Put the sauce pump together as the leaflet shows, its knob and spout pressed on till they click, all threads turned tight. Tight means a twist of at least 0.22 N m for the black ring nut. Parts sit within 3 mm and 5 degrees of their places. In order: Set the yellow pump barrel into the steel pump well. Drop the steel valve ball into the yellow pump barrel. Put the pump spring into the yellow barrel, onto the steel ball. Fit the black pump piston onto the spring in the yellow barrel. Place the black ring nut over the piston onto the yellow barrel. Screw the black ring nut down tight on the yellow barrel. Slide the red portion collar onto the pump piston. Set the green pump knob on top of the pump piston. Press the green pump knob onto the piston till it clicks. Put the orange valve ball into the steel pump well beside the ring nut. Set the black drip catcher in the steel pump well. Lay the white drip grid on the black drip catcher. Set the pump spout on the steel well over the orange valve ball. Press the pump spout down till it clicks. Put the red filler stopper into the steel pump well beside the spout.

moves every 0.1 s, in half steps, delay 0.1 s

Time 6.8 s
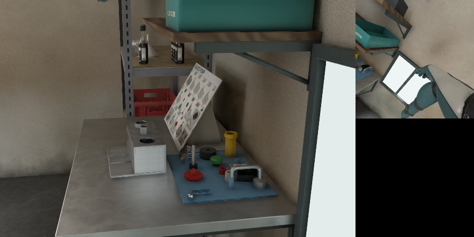C517 R494498374530593520587464534096t515488623i521606624m504606625r487607622l472604602e378484338

R531638427501506502500
R528646426496510500500
R517648431491512500500
R496654443498510505500e525488511
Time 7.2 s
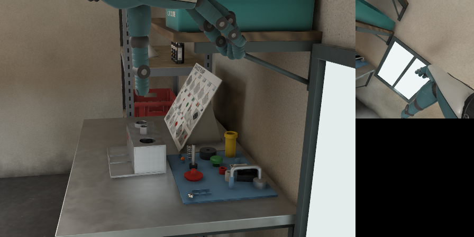C517 R506531357530594517590466529096t515488623i521606624m504606625r487607622l472604602e385498338

R476662452503510507500e521504508
R462662456502512505500e514530502
R451654459498512505500e504544498
R437642454496512506500e493564494
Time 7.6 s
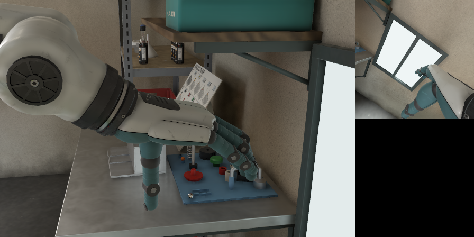C517 R506560348527595517593470522096t515488623i521606624m504606625r487607622l472604602e388504338

R430630453496508506500e481610493
R436610461495506504500e474618501
R441594476494506505500
R445582485494506505500
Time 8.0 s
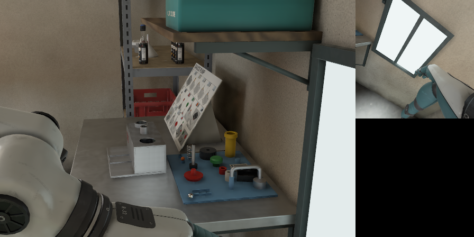C517 R498587339524596512595474517096t515488623i521606624m504606625r487607622l472604602e384519337

R453562488495504504500
R461542491
R471520494498502501500
hold
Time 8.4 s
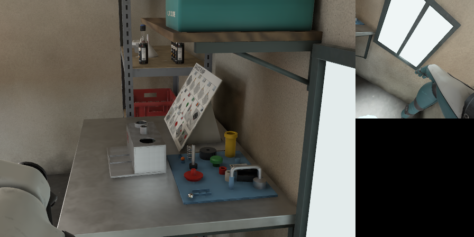C517 R494596338522597510596476516096t515488623i521606624m504606625r487607622l472604602e382526338

R481494497
hold
hold
B501503503
B506513511
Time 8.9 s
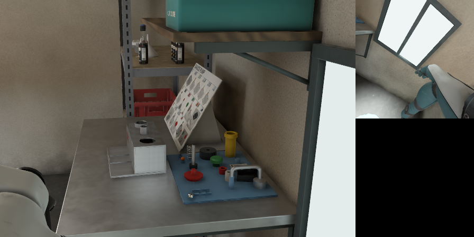C517 R495597339522597510596476517096t515488623i521606624m504606625r487607622l472604602e382527338

B512526523
B517538533
B520548541
B522553545
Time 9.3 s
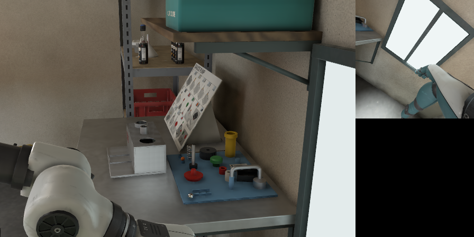C517 R506597372521597512594477526096t515488623i521606624m504606625r487607622l472604602e394526360

B522553547
R480490487 B521550544
B518543538
B514533529
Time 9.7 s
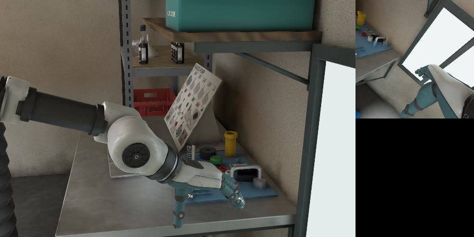C517 R517596424519597514589477539096t515488623i521606624m504606625r487607622l472604602e407526393

B508520519
B504509509
B506505507
R493498493 B514510515
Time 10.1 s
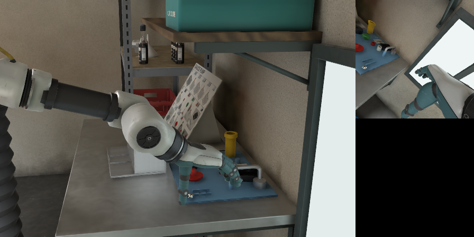C517 R518596433519597516588476541096t515488623i521606624m504606625r487607622l472604602e410527403

R497498505 B524519526
B532528534
R498492520 B537534538
R504496518 B540538540
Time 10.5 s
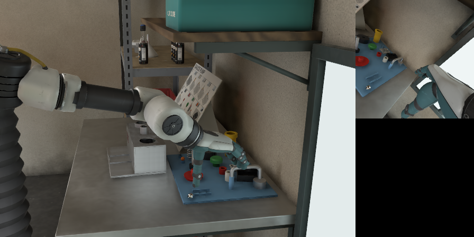C517 R527596467518597518583476550096t515488623i521606624m504606625r487607622l472604602e424532429

R505500510 B541539541
R502502502 B540537539
B535531534
R496496494502500498500 B527525528
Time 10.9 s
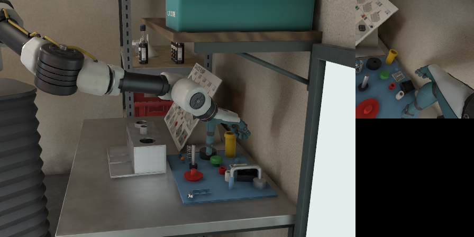C517 R537597519515597519576476560096t515488623i521606624m504606625r487607622l472604602e437535464

B518517520
B509508509
hold
hold
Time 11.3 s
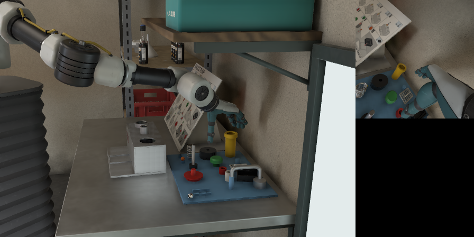C517 R537597528515597520575475562096t515488623i521606624m504606625r487607622l472604602e440535474

hold
hold
hold
hold
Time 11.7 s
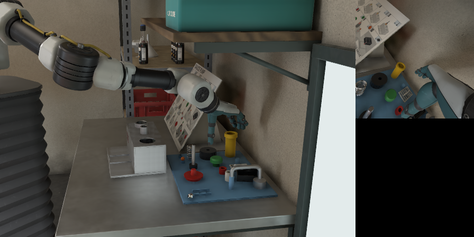C517 R537597527515597521575475562096t515488623i521606624m504606625r487607622l472604602e439535474

hold
hold
hold
R496496502 E493500
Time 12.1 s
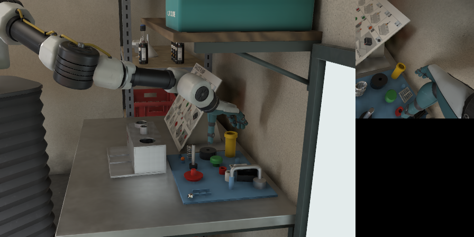C517 R537597528515597520575475562096t515488623i521606624m504606625r487607622l472604602e439535474

E474500
E448501
E419501
E392501
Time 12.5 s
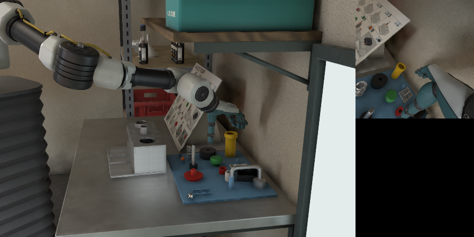C517 R537597528515597520575475562096t515488623i521606624m504606625r487607622l472604602e439535474

E368501
E351501
E339502
E333502
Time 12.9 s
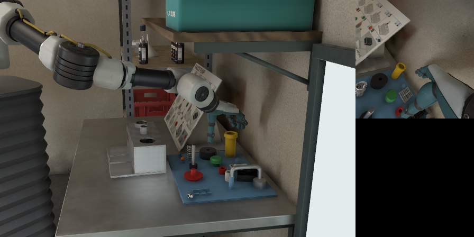C517 R537597528515597520575475562096t515488623i521606624m504606625r487607622l472604602e439535474

E335502
E343501
E357501
E376501
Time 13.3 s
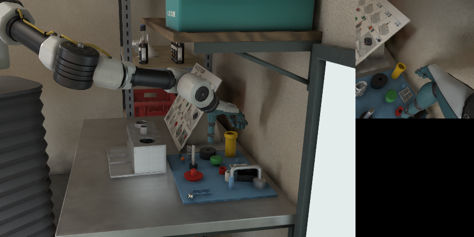C517 R537597528515597520575475562096t515488623i521606624m504606625r487607622l472604602e439535474

E401501
E430501
hold
hold
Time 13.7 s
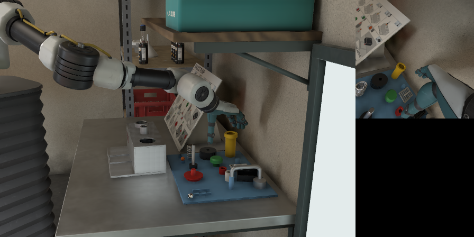C517 R537597528515597520575475562096t515488623i521606624m504606625r487607622l472604602e439535474

hold
hold
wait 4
Rr500498500
Ri501500500m501500500r500475500l501490505
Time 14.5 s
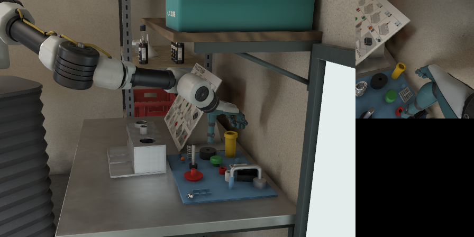C517 R537597528515597520575475562096t515488623i521606624m504606625r487605622l472604602e439535474

Ri502500500m502500500r501445484l504460505
Rr502440459l507437484
Ri502500500r502460446l506447458
Rr501486460l503474456
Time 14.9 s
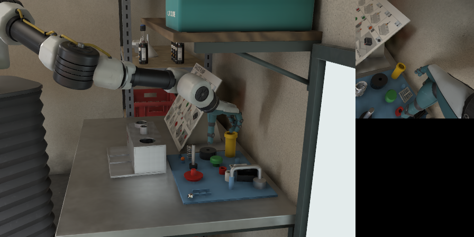C517 R537597528515597520575475562096t515488623i523605624m506606625r489541576l478538579e439535474

Rr501498482l501496471
hold
R494490501t500506501i500491501m500493500r501500498l500500495
R491468506t500512501i500485501m500488500r500500499
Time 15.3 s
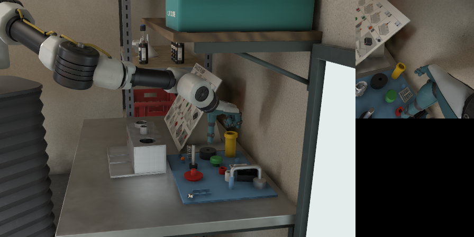C517 R537596528515597520575475562096t515489623i524603625m506605625r490540567l479539561e439535474

R488448511498502500500t500513501i500486501m500488500
R482450520497504503500t500513500i500489500m500488500
R477464525495504505500t500511500i500496500m500488500
R479480525t500506500i500496500m500495500e521422512
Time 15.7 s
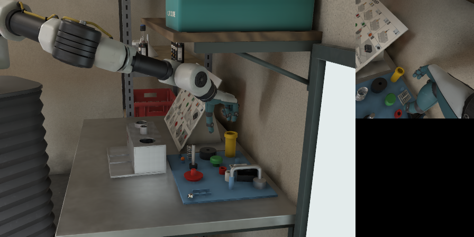C517 R534588531514597518576478561068t515505624i524587626m506589625r490540566l478539560e442518472

R485490517t500504500i500497500m500495500
Rt500506500m500499500
Rt501516499i499493500m500493499r500500497l501501498
Rt500506500i500498500m500497500r500500499l501500500
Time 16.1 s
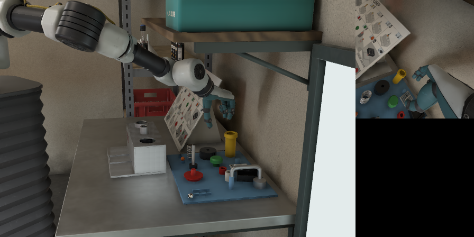C517 R533588533513598518576479561056t515513624i524584626m506584625r490540566l478539559e444513473

Rt500496500i500501500m501500500r500500501
Rr500500502
hold
Rm500501500
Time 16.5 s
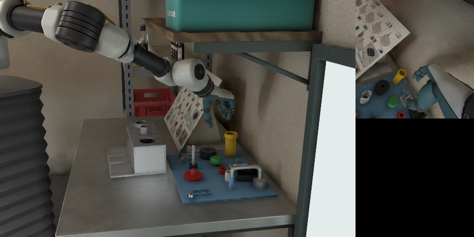C517 R533588533513598518576479561060t515510624i524584626m507584625r490540566l479539560e444513473

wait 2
R494498499500502500500e497508497
R495500495500504500500e492524493
R495504495498506500500e488542490
R495508497498506502500
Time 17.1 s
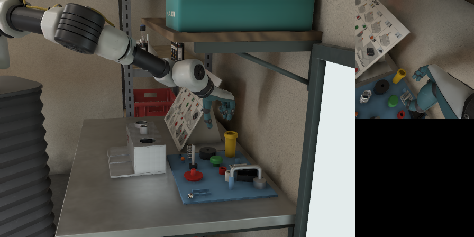C517 R534588532513598517578479559060t515509624i524584626m507584625r490540566l479539560e443517472

R496512501500508502500
R498514509500510502500
R498516517498512502500
R497516531498512502500
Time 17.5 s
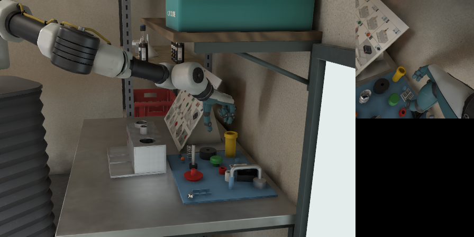C517 R534592532513598516581481555060t515509624i524584626m506584625r490540566l479539560e439533473

R497516542500512502500
R496512550500512502500
R497506554500512502500
R498502556500510502500
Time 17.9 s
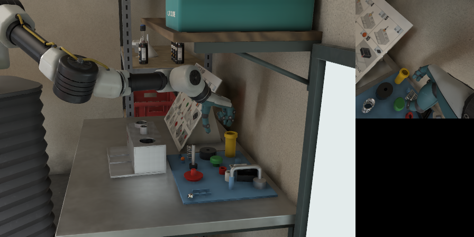C517 R533595541512598515586482548060t515509624i524584626m506584625r490540566l479539560e437550482

R497498554500508502500
R497494544500506502500
R497492531500506502500
R496494519
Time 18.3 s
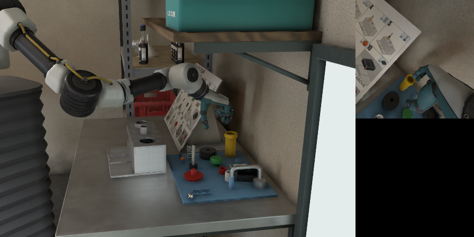C517 R533595551511598515589484543060t515509624i524584626m506584625r490540566l479539560e437558492

hold
hold
hold
hold
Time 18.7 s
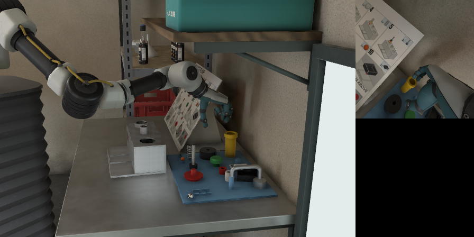C517 R533595552511598515589484542060t515509624i524584626m506584625r490540566l479539560e437559493

hold
R496494501
hold
R496494501
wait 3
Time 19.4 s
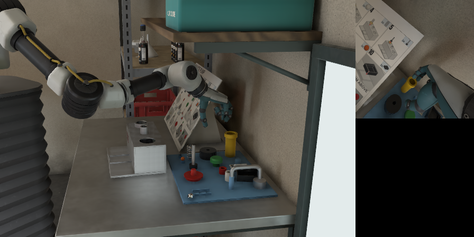C517 R533595552511598515589484542060t515509624i524584626m506584625r490540566l479539560e437558493

R515488503495502503500
R534482507491504506500
R550494516488502509500
R558516522484500512500
